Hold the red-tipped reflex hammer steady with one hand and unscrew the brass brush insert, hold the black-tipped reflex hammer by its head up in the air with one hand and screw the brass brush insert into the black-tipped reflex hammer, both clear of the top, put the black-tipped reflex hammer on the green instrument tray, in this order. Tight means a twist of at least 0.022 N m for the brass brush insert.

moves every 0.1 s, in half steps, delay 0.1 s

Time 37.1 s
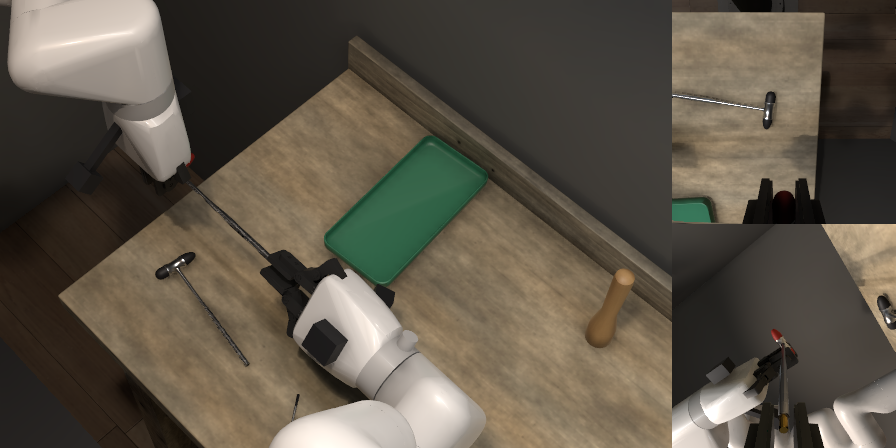C559 R479781406430498572451575455013e475709302 L443778436500600500430500571015e338710422

R499500502416496586500
R499500502416496586500
R499500502415498588500
R500500500414498589500
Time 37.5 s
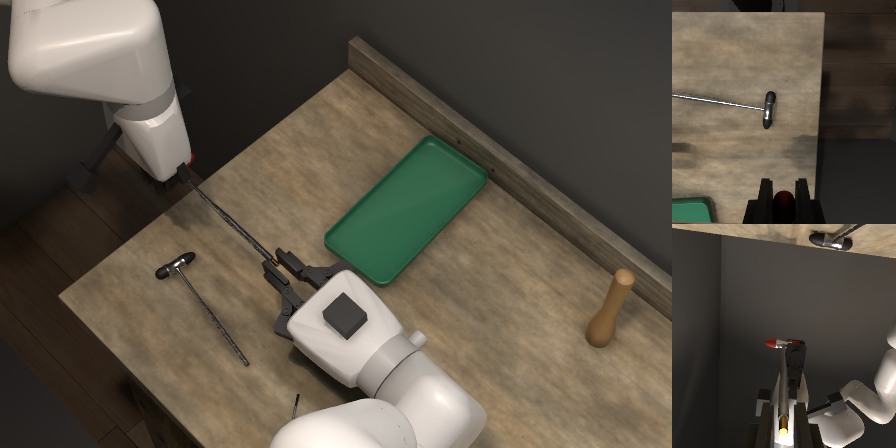C559 R479781406430498571429502430013e475709302 L443779436500600500430500571015e338710422

R500500500414498589500
R502500501415496588500
R500498500416496586500
R502500501413498587500
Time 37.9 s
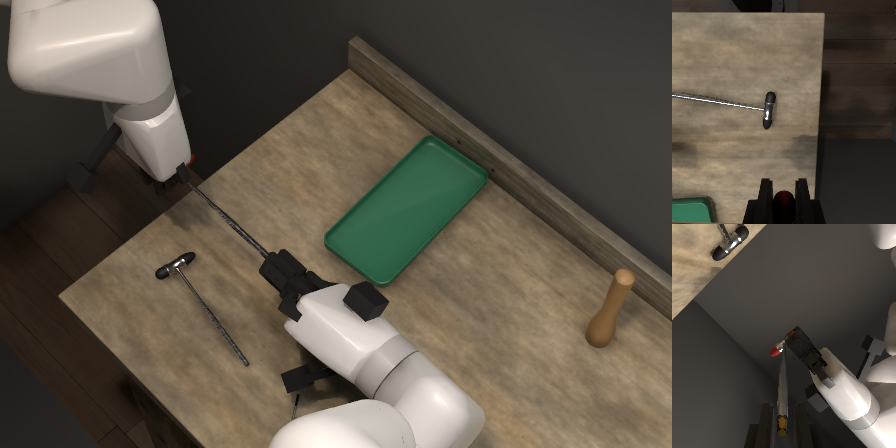C559 R479781406430497571452427451013e475709302 L443778436500600500430500571015e338710422

R498502499412498589500
R498500499414498589500
R500500500414498589500
R500500500415498588500
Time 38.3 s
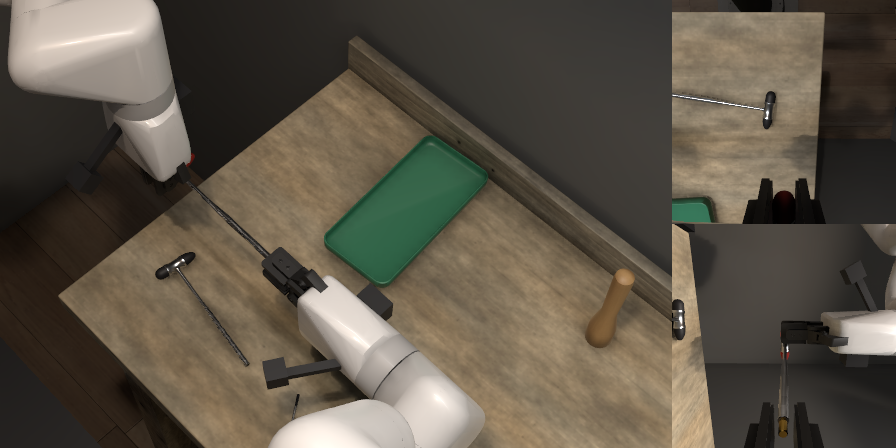C559 R479781406430498572515402512013e474708302 L443778436500600500430500571015e338710422

R499500502419498583500
R499500502449498555500
R500500500
hold
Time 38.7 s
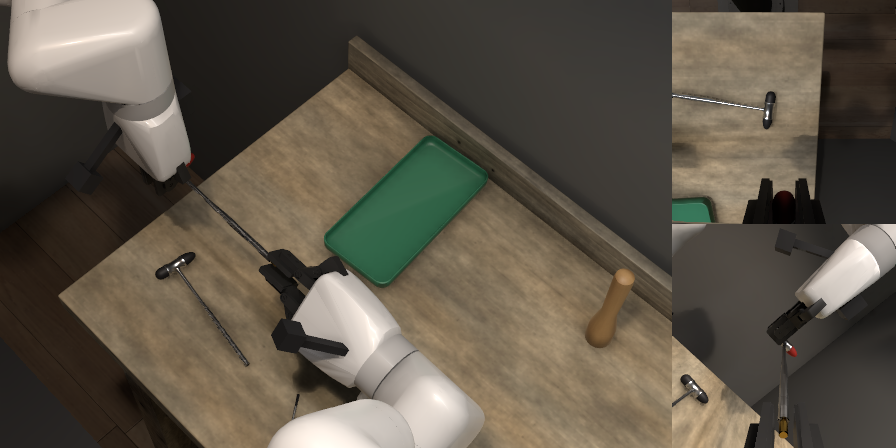C559 R479781406430498572550426546013e474708302 L443778436500600500430500571015e338710422

R500500500500500500487
R500500500
hold
hold
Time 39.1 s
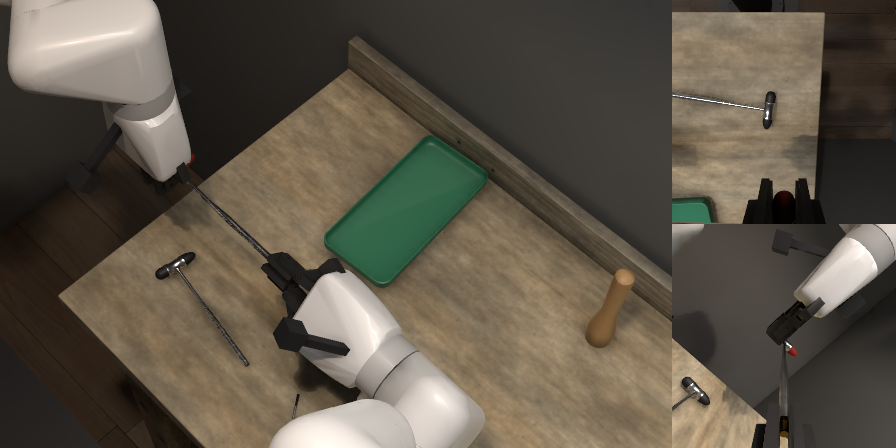C559 R479781406430497572550427546005e475709302 L443778436500600500430500571015e338710422

R500500500505500494500
R500500500532500467500
R500500500563502435500
R500500500581502417500
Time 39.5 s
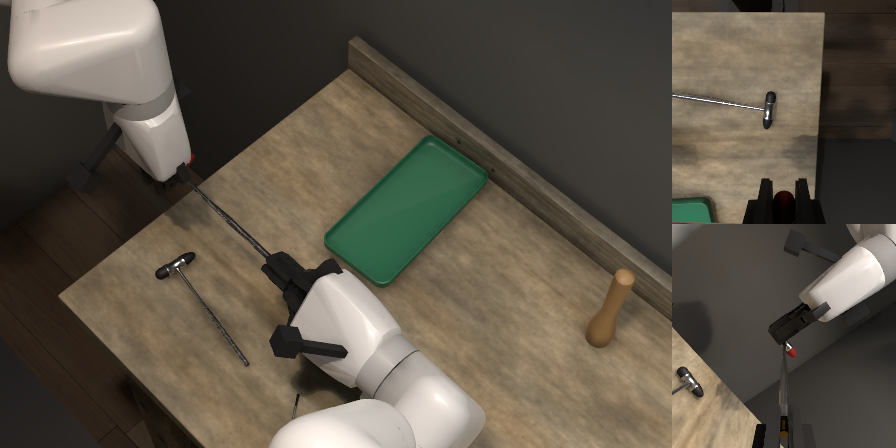C559 R479781406430498572533410529005e475709302 L443778436500600500430500571015e337710422

R500500500585502412500
R500500500585502412500
R500500500586504411500
R501500498585504412500
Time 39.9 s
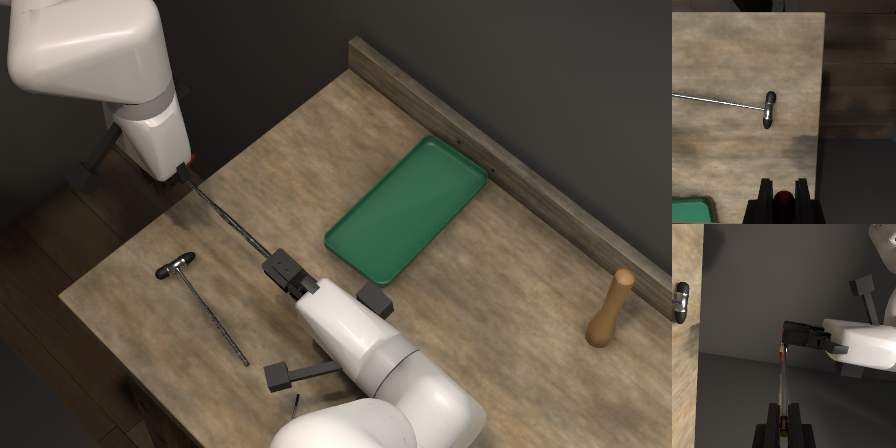C559 R479781406430497571482404479005e475709302 L443778436500600500430500571015e337710422

R501500498585502412500
R501500498585502412500
R500500500586502411500
R500500500585504412500
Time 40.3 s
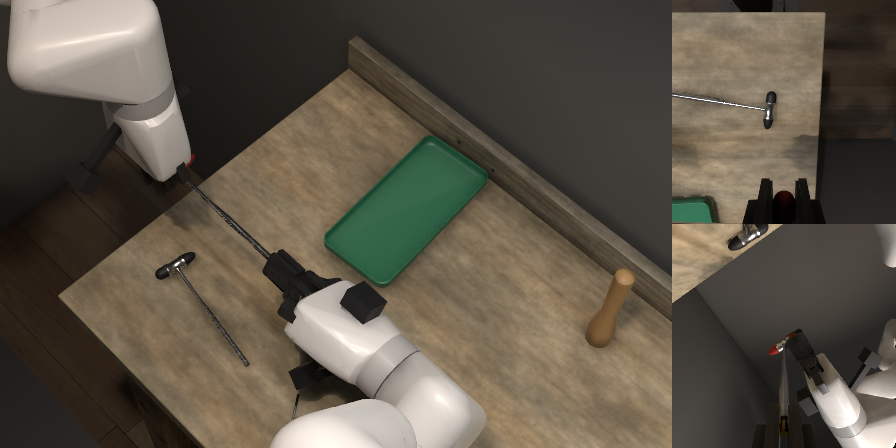C559 R479781406430497571437456436005e475709302 L443778435500600500430500571015e337710422

R500500500585504412500
R501500498585502412500
R501500498585502412500
R503500499585502412500
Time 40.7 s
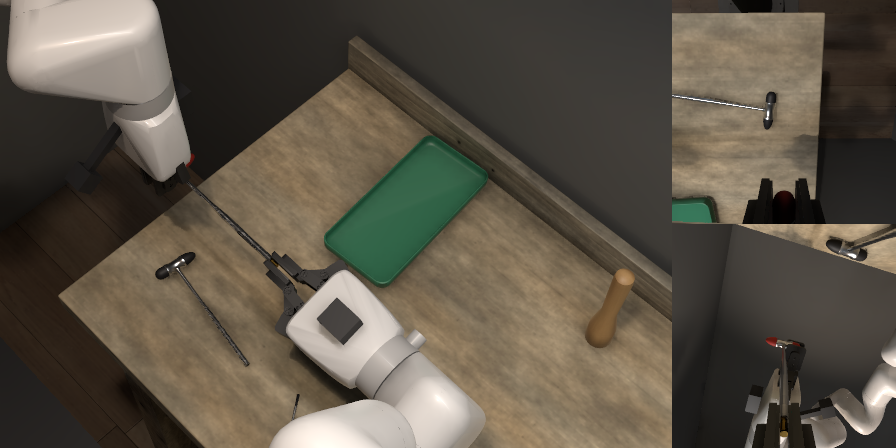C559 R479781406430497571433537436005e475709302 L443778435500600500430500572015e337710422

R500500500585504412500
R501500498585504412500
R501500498585504412500
R501500498585502412500
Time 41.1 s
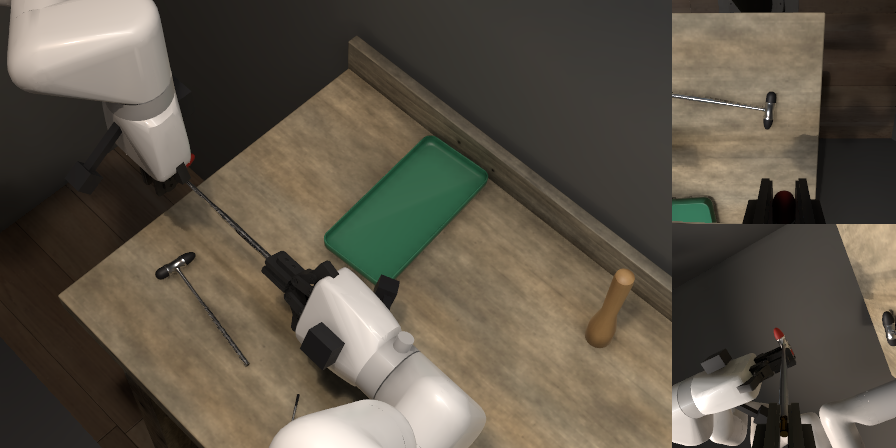C559 R479781406430498572480597484005e475709302 L443778435500600500430500572015e337710422

R503500499585502412500
R503500499585502412500
R501500498586504411500
R501500498585504412500
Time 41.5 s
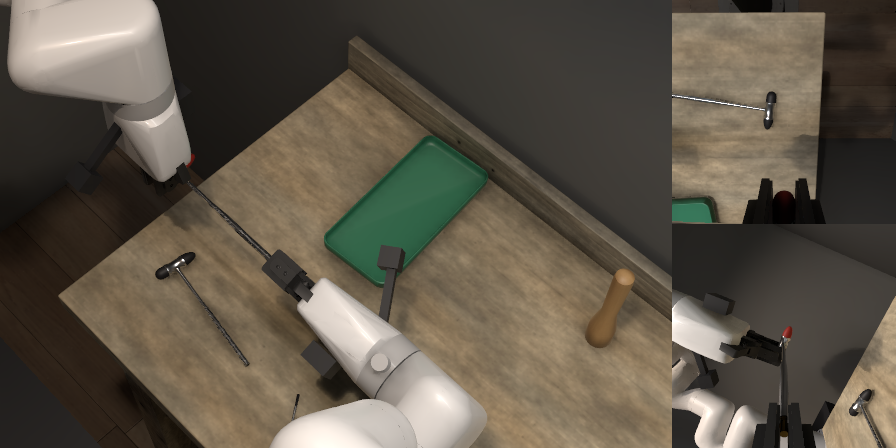C559 R479781406430498571538583540005e475709302 L443778435500600500430500572015e337710422

R501500498585502412500
R503500499585502412500
R503500499584502414500
R501500498587504413500
